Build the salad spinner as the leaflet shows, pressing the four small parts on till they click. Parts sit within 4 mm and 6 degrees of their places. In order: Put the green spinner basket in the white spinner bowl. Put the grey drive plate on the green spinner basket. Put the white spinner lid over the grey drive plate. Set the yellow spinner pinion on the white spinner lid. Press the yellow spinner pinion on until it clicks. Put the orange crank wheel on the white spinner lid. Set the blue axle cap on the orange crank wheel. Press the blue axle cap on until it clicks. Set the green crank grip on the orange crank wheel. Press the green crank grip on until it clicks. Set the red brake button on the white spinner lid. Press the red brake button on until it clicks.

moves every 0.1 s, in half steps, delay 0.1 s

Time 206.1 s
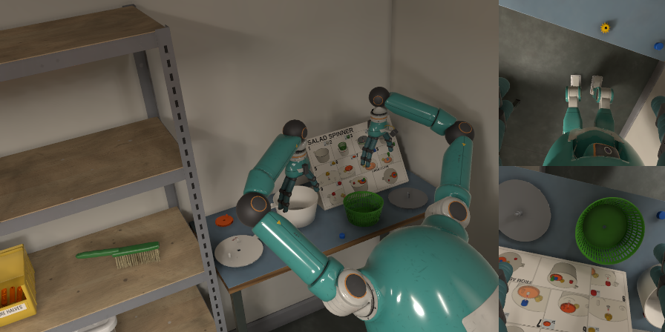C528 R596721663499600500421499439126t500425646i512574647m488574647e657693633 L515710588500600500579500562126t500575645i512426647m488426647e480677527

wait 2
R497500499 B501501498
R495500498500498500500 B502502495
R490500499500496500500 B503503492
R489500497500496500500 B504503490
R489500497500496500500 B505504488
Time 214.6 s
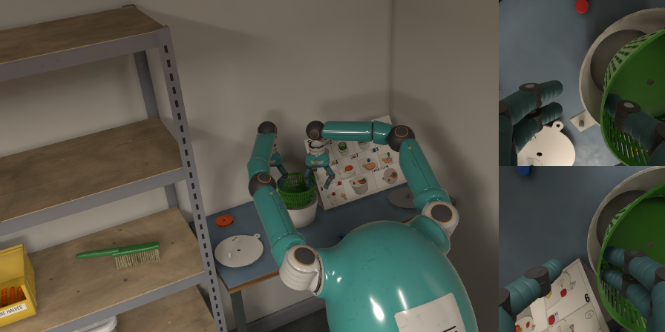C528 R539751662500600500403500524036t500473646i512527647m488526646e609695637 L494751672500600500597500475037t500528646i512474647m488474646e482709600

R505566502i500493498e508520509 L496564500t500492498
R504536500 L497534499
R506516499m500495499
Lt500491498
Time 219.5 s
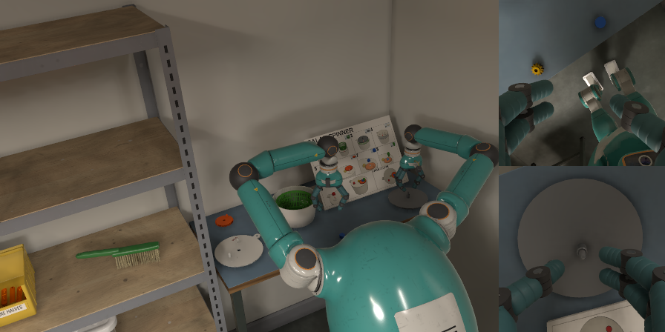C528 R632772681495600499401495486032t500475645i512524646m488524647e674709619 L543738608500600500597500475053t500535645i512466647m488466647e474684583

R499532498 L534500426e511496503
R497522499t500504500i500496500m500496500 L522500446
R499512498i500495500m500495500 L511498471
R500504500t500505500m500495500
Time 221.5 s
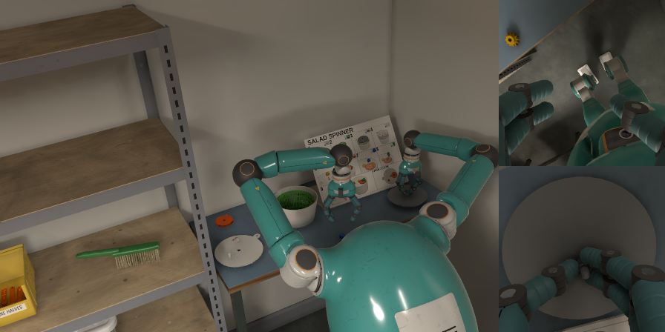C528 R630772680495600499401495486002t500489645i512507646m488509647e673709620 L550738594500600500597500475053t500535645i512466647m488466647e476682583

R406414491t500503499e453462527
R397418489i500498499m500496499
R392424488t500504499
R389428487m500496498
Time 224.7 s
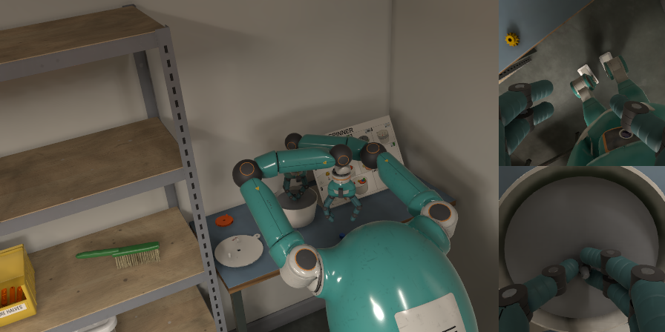C528 R516759668495600499401495486002t500489645i512507646m488509647e585705634 L550738594500600500597500475053t500535645i512466647m488466647e476682583

Rt500502499m500497499
Rt500501500i500499500m500499500
R500498500t500499500i500501500m500501500
Rt500498500i500503500m500502500
Rt500496500i500504500m500504500
Rt500495500i500505500m500505500
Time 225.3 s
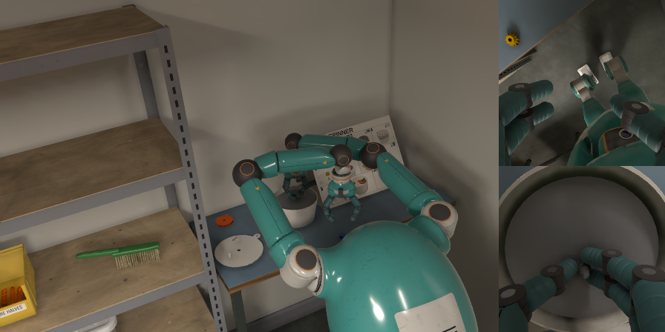C528 R516759668495600499401495486007t500487646i512509646m488511647e585705634 L550738594500600500597500475053t500535645i512466647m488466647e476682583

Rt500492500i500511500m500510499
Rm500508499
hold
Rm500502500
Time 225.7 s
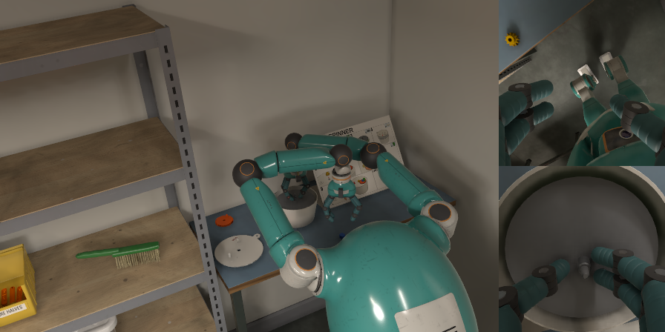C528 R516758668495600499401495486023t500479646i512519646m488520646e585705634 L550738594500600500597500475053t500535645i512466647m488466647e476682583

hold
R500494500
R500486500
R500470500
R500456500
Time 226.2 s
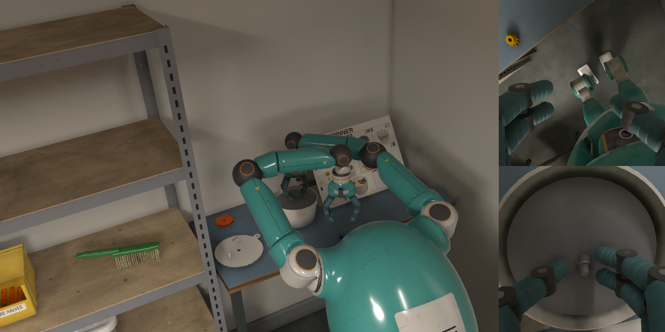C528 R516756668495600499401495486024t500479646i512520646m488520646e584704633 L550738594500600500597500475053t500535645i512466647m488466647e476682583

R498440501
R498432501
R500438500
R500452500
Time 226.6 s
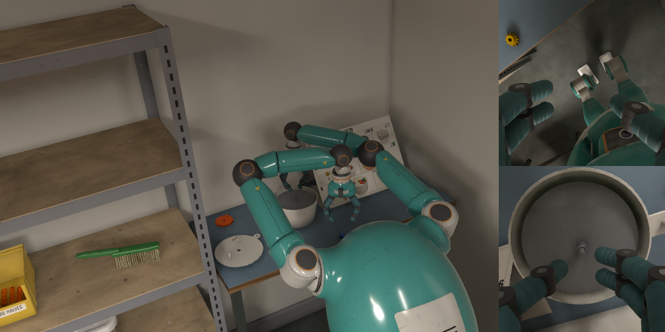C528 R516743668495600499401495486024t500479646i512520646m488520646e580700629 L549738594500600500597500475053t500535645i512466647m488466647e476682583

R501474502
R500490500
hold
hold
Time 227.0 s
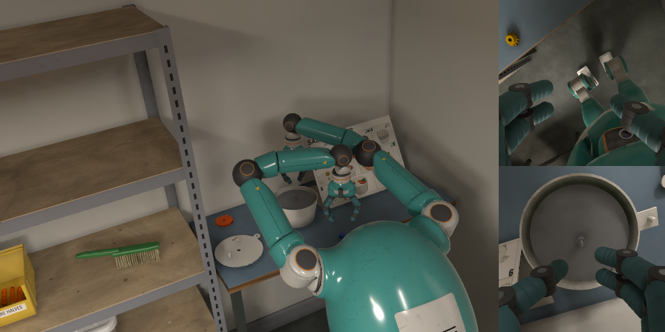C528 R516738668495600499401495486024t500479646i512520646m488520646e578699628 L550738594500600500597500475053t500535645i512466647m488466647e476682583

B500500501
B498504509
B494511525
B489519542
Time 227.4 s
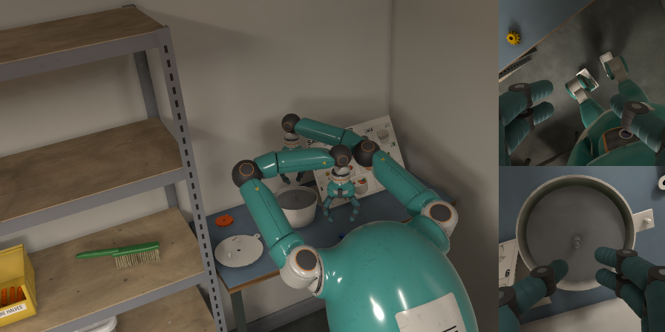C528 R511739666495600499402494483024t500479646i512520646m488520646e574699626 L546738592499600500598501478053t500535645i512466647m488466647e473682579

B485525556
B483529564
B482530568
B483528565
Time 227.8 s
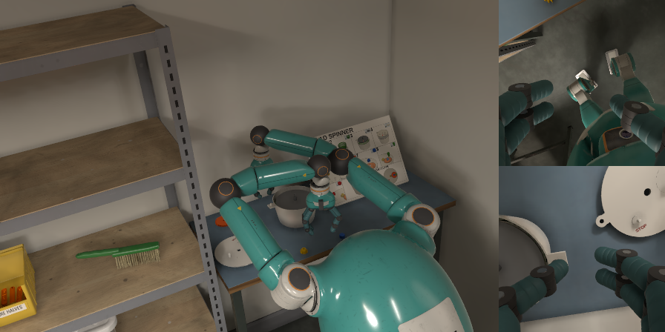C528 R477739641495600498407495465024t500479646i512520646m488520646e546699614 L525738575500600500600500496053t500535645i512466647m488466647e456682549

B485524557
B489519544
B493512528
B497505512
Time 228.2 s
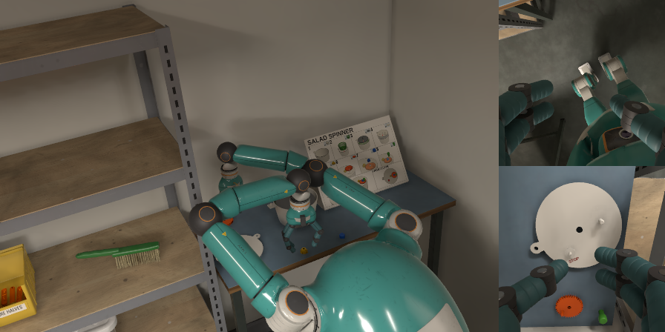C528 R455738618496600498412495452024t500479646i512520646m488520646e527699602 L512738560500600500599500510053t500535645i512466647m488466647e447682525

hold
hold
hold
hold
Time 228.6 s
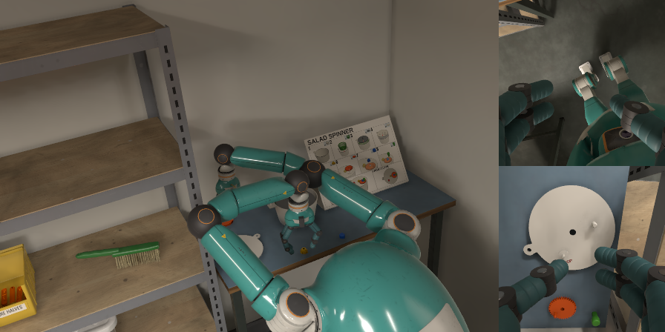C528 R455739619495600497412495452024t500479646i512520646m488520646e527699602 L512738561500600500599500510053t500535645i512466647m488466647e447682525

hold
hold
R500504500t500499500i500501500m500501500
R498518497499494503500t500491500i500510500m500509500
R495538496498486504500t500485500i500515500m500515500
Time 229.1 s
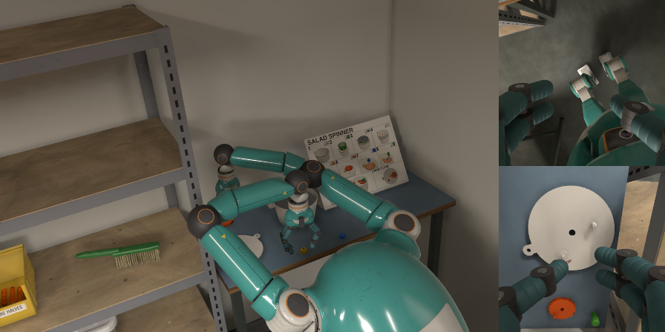C528 R455739618495600497413495452026t500478646i512520646m488521647e528699603 L512738560500600500599500510053t500535645i512466647m488466647e447682525

R492564493495478507500
R489586493492472509500
R488592491492470509500m500503500
R488588491492470509500e508544526
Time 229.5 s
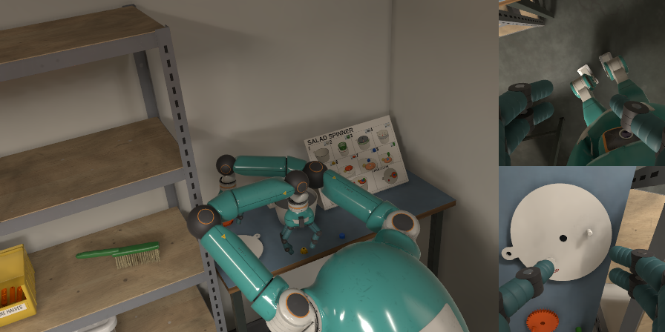C528 R453754617491599492423488438053t500464646i512534647m488535647e531708611 L512738560500600500599500510053t500535645i512466647m488466647e447682525

R492570493495476507500
R496550498498486504500
R499526498498494501500
hold
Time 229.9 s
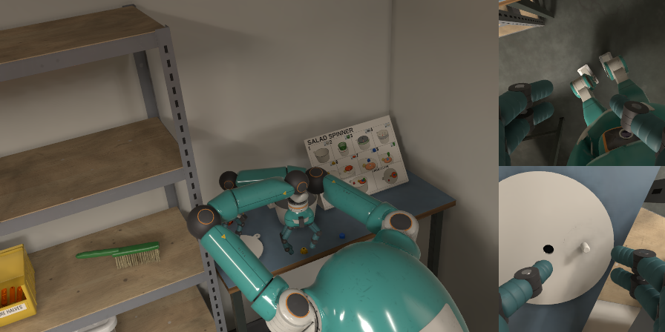C528 R451768616488599487433483427054t500464646i512535646m488535647e531713613 L512738560500600500599500510053t500535645i512466647m488466647e447682525

hold
R500500500500500500500
R500502500
R499516503
R499534503
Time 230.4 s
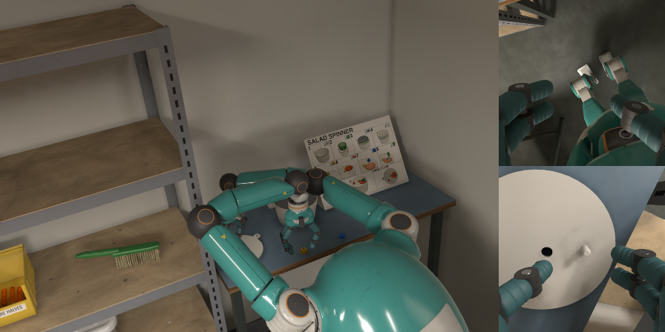C528 R451768615488598487434483427054t500464646i512535646m488535647e531714613 L512738560500600500599500510053t500535645i512466647m488466647e447682525

R501544502
R500542500
R501532502
R501520502
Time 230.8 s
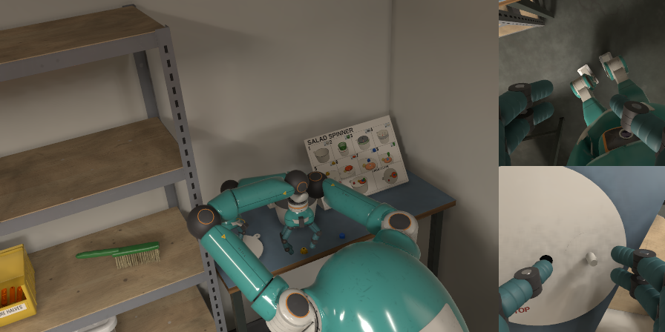C528 R451777616489599487434483427054t500464646i512535646m488535647e531719615 L512738560500600500599500510053t500535645i512466647m488466647e447682525

R513510507
R527504515e526488522
R537502521
R538502522
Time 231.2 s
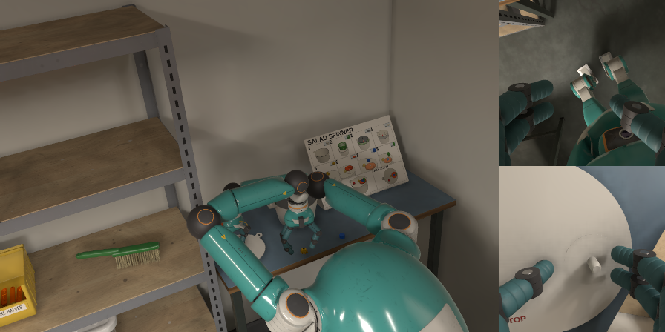C528 R454779618489599488434483427053t500465645i512535646m488535647e536717619 L512738560500600500599500510053t500535645i512466647m488466647e447682525

R536502519
R530498517
R518482511t500498500
R504466502502500499500
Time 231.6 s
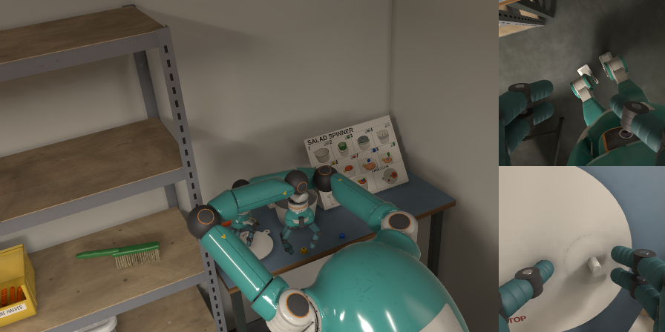C528 R462778622489599487434483427053t500464646i512535646m488535647e542716623 L512738560500600500599500510053t500535645i512466647m488466647e446682525

R493460492508500493500
R487468485517500486500t500501500
R480476477526498476500t500501500
R475484473532498471500
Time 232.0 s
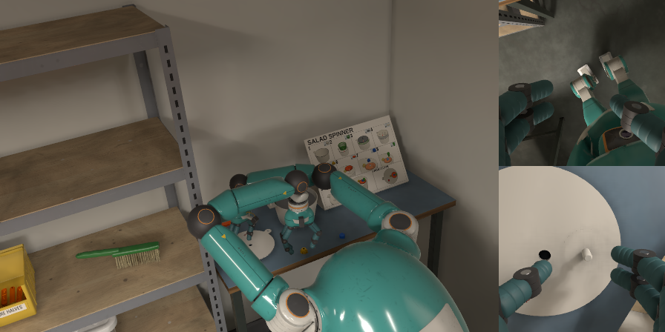C528 R460771620496600496433494426054t500463645i512535646m488535647e535711616 L512738560500600500599500510053t500535645i512466647m488466647e447682525

R476488474529500474500
R483492482523500480500
R492496491513500490500
R498498497
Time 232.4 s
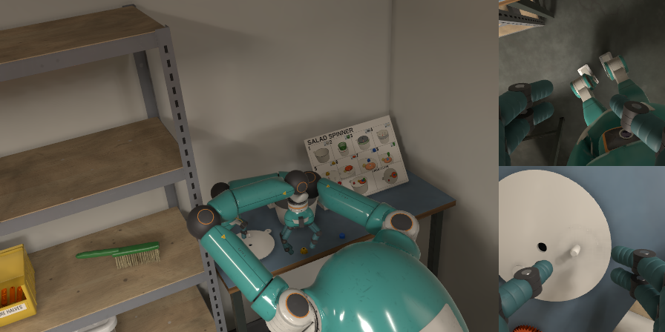C528 R456769616513598514434519427054t500464645i512535646m488535647e523711603 L512738560500600500599500510053t500535645i512466647m488466647e447682525

hold
hold
R499518498e497502499
R499534498e497510502
